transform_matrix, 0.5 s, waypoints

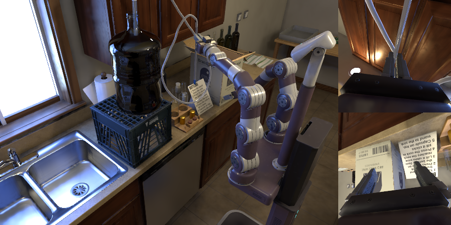R 436 -330 1086, 73 -28 -62, 31 95 -7, 94. L 531 -42 1537, 89 -43 16, 44 90 -1, 9. Base. Camera -273 1071 2012, 55 -61 -57, -74 -67 -1
right matrix: -0.604 0.308 0.735 0.436 0.141 0.949 -0.282 -0.330 -0.784 -0.067 -0.617 1.086; gripper: 0.094
left matrix: 0.144 0.441 0.886 0.531 -0.079 0.897 -0.434 -0.042 -0.986 -0.008 0.165 1.537; gripper: 0.009
base: 0.000 0.000 0.000

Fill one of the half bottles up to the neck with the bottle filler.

right matrix: -0.451 0.025 0.892 0.486 0.017 1.000 -0.019 -0.255 -0.892 0.006 -0.451 1.110
left matrix: 0.152 0.448 0.881 0.621 -0.079 0.894 -0.441 -0.095 -0.985 -0.003 0.171 1.524; gripper: 0.000
